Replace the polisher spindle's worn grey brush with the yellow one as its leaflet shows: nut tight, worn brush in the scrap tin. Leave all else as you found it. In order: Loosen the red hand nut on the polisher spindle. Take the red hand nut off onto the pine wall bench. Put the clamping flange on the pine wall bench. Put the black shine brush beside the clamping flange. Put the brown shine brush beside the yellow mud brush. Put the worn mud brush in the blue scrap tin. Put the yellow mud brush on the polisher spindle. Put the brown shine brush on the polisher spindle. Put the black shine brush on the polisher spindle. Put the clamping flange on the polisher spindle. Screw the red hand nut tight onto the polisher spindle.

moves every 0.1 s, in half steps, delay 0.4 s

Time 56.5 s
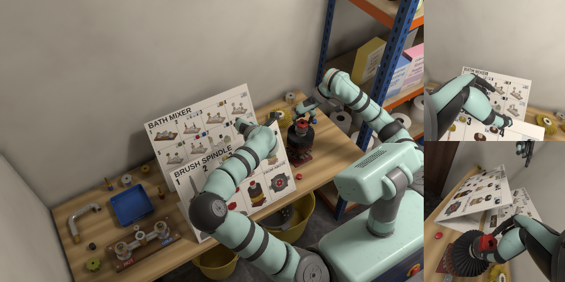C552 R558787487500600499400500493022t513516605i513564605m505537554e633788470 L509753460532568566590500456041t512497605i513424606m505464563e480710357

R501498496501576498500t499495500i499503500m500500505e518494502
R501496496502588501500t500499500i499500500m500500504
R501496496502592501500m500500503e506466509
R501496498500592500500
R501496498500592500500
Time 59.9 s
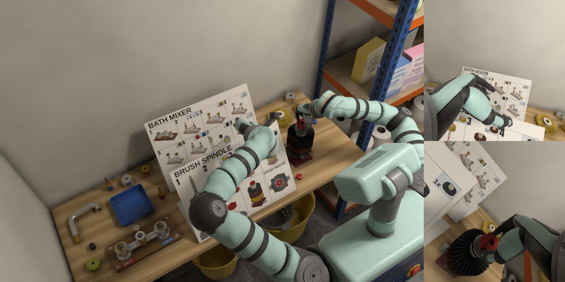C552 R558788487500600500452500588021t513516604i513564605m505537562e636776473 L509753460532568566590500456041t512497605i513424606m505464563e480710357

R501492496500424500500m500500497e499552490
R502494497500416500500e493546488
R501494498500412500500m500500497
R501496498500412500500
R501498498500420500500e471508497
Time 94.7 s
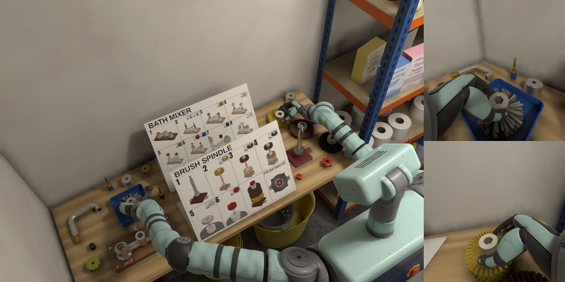C552 R546831536421561498497500600034t513507604i512571605m505537562e624816454 L395830436493576565599500511019t512483604i512440605m505462553e457763355

R499496497t500504500i500495500
Rt500504500i500495500
Rt499500500i499500500
Rt500505499i501494499
Rt501513498i502487497m500500497
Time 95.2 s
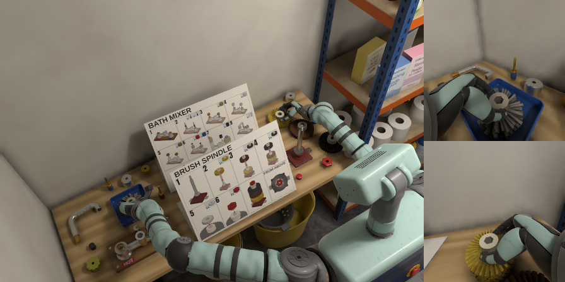C552 R545831536421561498497500600023t513514604i513563605m505537562e623816454 L395830436493576565599500511019t512483604i512440605m505462553e457763355

Rt501519496i502481495
hold
Rt502519495i502481495m500500497
R501488498 Lt500488498i502512498
R502468497m500500497 Lt500498500i500502500
R505446489500496500500m500500497 Lt500501500i500499500
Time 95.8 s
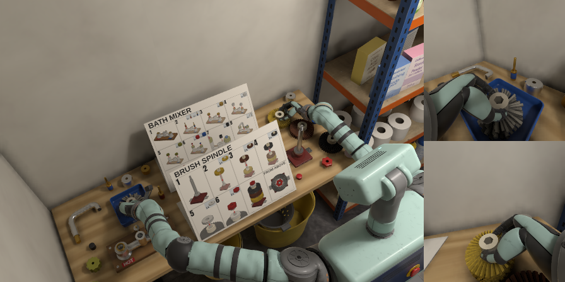C552 R545831536421561498497500600020t513516604i513561605m505537560e623816454 L395830436493576565599500511019t512483604i512440605m505462553e457763355

R510426471500490500500 Lt500501500i500499500
R514414454499484502500 Lt500502500i500498500
R516410443499482502500t501518496m500500498 L504494498t500502500i500497500
R517410442500480500500 L504486498t500507500i500492500m500501503
R518412440500478500500 L503470495t500512500i500487500m500501506
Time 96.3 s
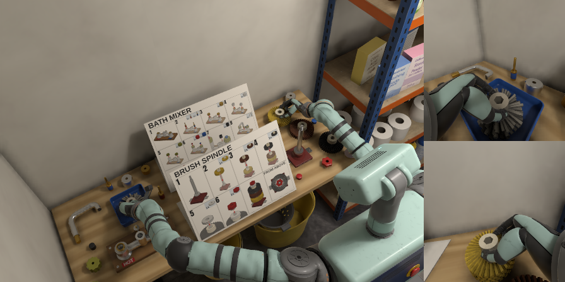C552 R546823535421561496495500600019t513517604i513561605m505537556e625816455 L394830436493576565599500511022t513485604i512438605m505462553e457763355

R519412438499478502500 L509452487m500502506e500468486
R520412437499478502500 L519430474503502499500t500507500m500500505e500450464
R521412435500478500500 L531414461504502501500i500498500m500500504
R521416432500478500500 L540412450507504500500m500499503
R521428428497478501500 L545414446507506500500
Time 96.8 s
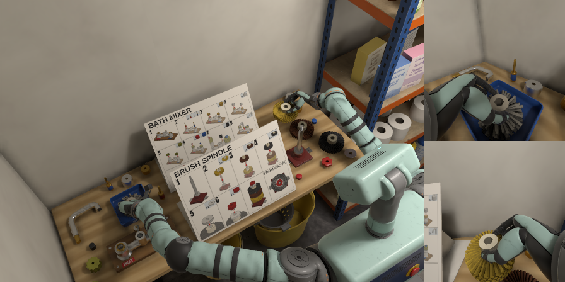C552 R549802521423561485480500598020t512516604i513560605m505537553e631814457 L394827435493576565599500511031t513490604i512431606m505463555e457761353

R524454420497480501500e523492505 L545416446507506500500
R523480422499484502500 L547418447506506499500m500500501
R520498434500490500500 L547416447506506499500
R515506452498494499500 L547416447507506500500
R508504477 L545418446507506500500
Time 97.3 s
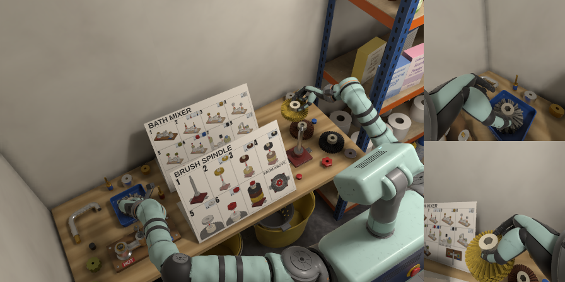C552 R555779500427561469461500592020t512516604i513560605m505537553e639807462 L404804423494572569600500508041t513498604i512424606m505463562e460745329

L542424451506504499500
L534438463504504501500
L524458475
L512478489
Rt502520495m500501499
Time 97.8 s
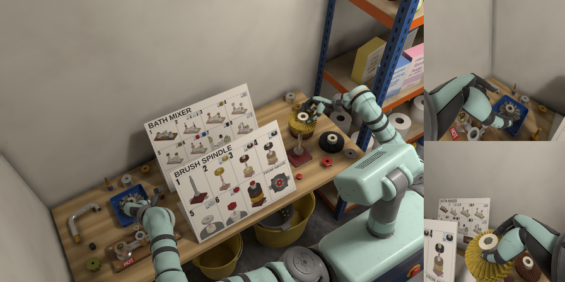C552 R558779487429561464455500589020t512516604i513560605m505537553e644809460 L416782409497567574600500504041t513498604i512424606m505463562e468743307

L501496498
hold
R504498498
R506504499500502500500
R506512502
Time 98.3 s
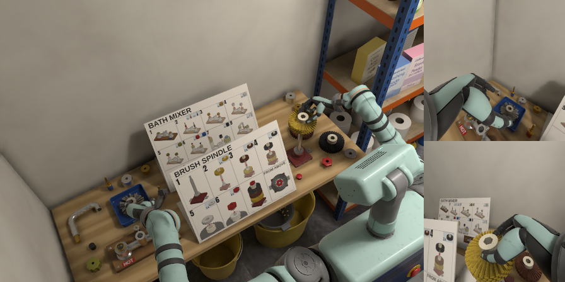C552 R558780487430561464455501589020t512516604i513560605m505537553e644809460 L420775405498566575600500502041t513498604i512424606m505463562e470743303

R504520501
R503528499
R503532499502502501500e495530478
R503532499e494530477
R501532498500500500500e497526479
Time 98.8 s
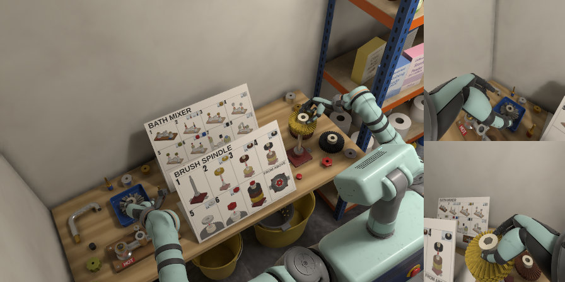C552 R559781487429561465456501590020t512516604i513560605m505538552e644810459 L420775405498566575600500502041t513498604i512424606m505463562e470743303

R502534497e500524478
R504538498e499526476
R503544499
R503550499t503519495
R503554499
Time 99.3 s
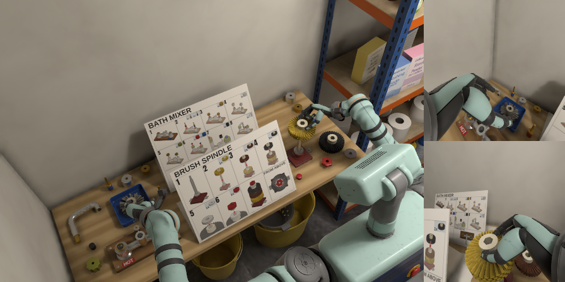C552 R559790488429561465456500590020t512516604i513560605m505538552e644817454 L420775405498566575600500502041t513498604i512424606m505463562e470743303

R503554499
R501554498
R501552498e494528465
R503546499e492524468
R503536499
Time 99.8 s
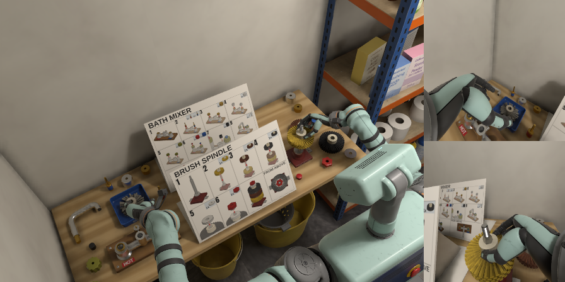C552 R559804488429561465456500590020t513516604i513560605m505538552e645825446 L420775405498566575600500502041t513498604i512424606m505463562e470743303

R503524499
R503510499
R503500499
hold
hold
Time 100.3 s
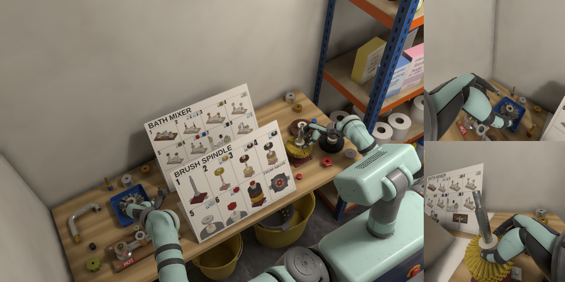C552 R559819488429561465456500590020t513516604i513560605m505538552e644832437 L420775405498566575600500502041t513498604i512424606m505463562e470743303

Rt500512498i501489498
R501496498t500502500i500498500
Rt500499500i500501500
R503498499t500499500i500501500
R512496503t500498500i500502500
R521492509t500498500i500502500
R528488512t500493500i500507500m500499503
R538488518t500493500i500508500m500499506
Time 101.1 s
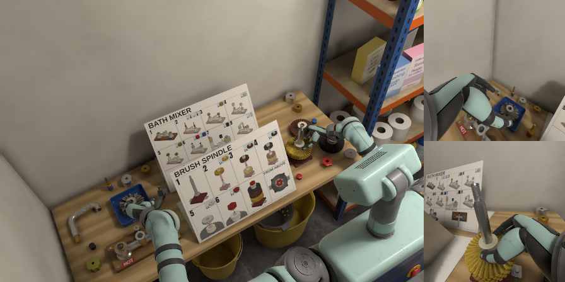C552 R559819488429561465456500590023t513514604i513562605m505538552e644832437 L420775405498566575600500502041t513498604i512424606m505463562e470743303

R548490536500506500500m500499507
R552496556501514498500m500499506e515490510
R543508569502522497500t499499500m500500504e499494509
R532518579502528497500i500501500m500500503e486496510
R525522581502530497500e481496511
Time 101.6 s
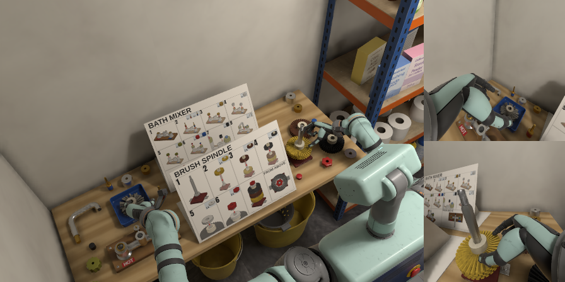C552 R566818492429561466457500590032t513508604i513569605m505537556e649830438 L420775405498566575600500502041t513498604i512424606m505463562e470743303

R522520575502528497500e478496512
R517514557502522497500
R512512539502518497500
R507506522
hold
